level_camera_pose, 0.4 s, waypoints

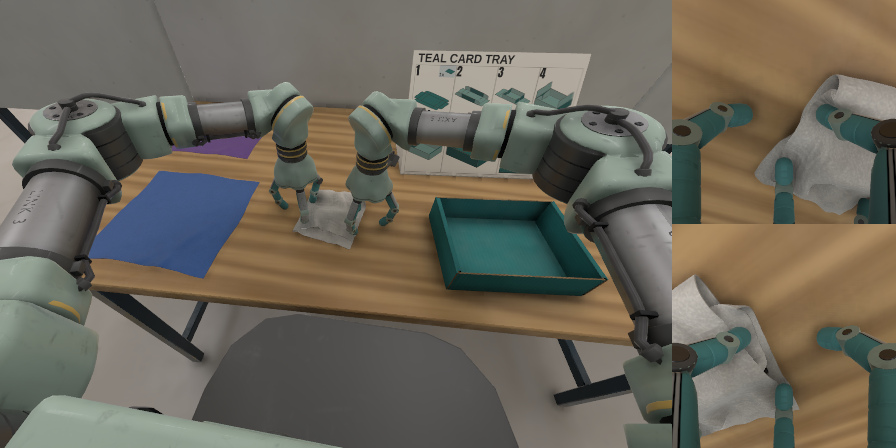R 68 460 418, 0 100 0, 36 0 -93, 65, tips 0 -41 147, 35 20 146, -36 21 147. L -87 462 457, 0 100 0, 68 0 73, 61, tips 0 40 146, 34 -20 146, -32 -19 146. Base. Head 9 49. Camera 1278, 0 75 66, 100 0 0
R517615354500600500536500407065t500500500i500500500m500500500 L478615364500600500568500573061t500500500i500500500m500500500 B500500500 E500500

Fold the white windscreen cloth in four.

R517615354500600500536500407066m498501500 L478616364500600500568500573080t500509500i504497500m488493500 E501500
